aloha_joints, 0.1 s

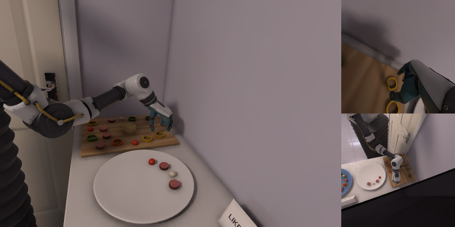R joints 28 4 73 -24 -75 47, 570 -337 52, 0 0 -100, 67 -74 0, 35, tips 15 12 124, 15 81 125, 7 43 74, -10 40 66, -21 39 59. Torso joints 438. Base. Camera -52 -700 432, 82 43 -39, 50 -86 11
[0.486, 0.068, 1.277, -0.411, -1.310, 0.827, 0.36, 0.015, 0.012, 0.124, 0.015, 0.081, 0.125, 0.007, 0.043, 0.074, -0.010, 0.040, 0.066, -0.021, 0.039, 0.059, 0.438, 0.000, 0.000, 0.000]

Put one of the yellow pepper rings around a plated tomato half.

[0.476, 0.068, 1.228, -0.418, -1.256, 0.852, 0.27, 0.015, 0.019, 0.124, 0.015, 0.075, 0.125, 0.007, 0.043, 0.073, -0.010, 0.041, 0.066, -0.021, 0.039, 0.059, 0.438, 0.000, 0.000, 0.000]
